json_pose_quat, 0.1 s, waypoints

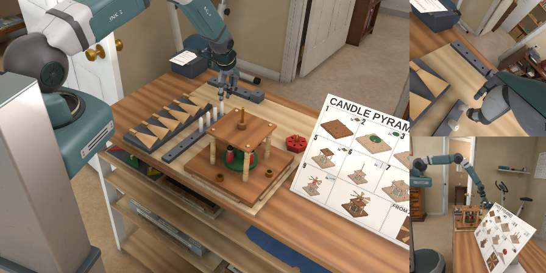R 666 -170 99, -27 8 -96, 92 -28 -29, 14, tips 15 26 124, 16 65 125, 6 44 74. Base. Camera -418 -545 843, 72 30 -63, 38 -92 -1
{"arm": {"position": [0.666, -0.170, 0.099], "rotation": [0.116, -0.795, -0.589, 0.086], "gripper": 0.014, "thumb": [0.015, 0.026, 0.124], "index": [0.016, 0.065, 0.125], "middle": [0.006, 0.044, 0.074]}, "base": [0.000, 0.000, 0.000]}

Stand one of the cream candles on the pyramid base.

{"arm": {"position": [0.666, -0.170, 0.100], "gripper": 0.022, "thumb": [0.014, 0.016, 0.124], "index": [0.017, 0.063, 0.125], "middle": [0.007, 0.044, 0.073]}}
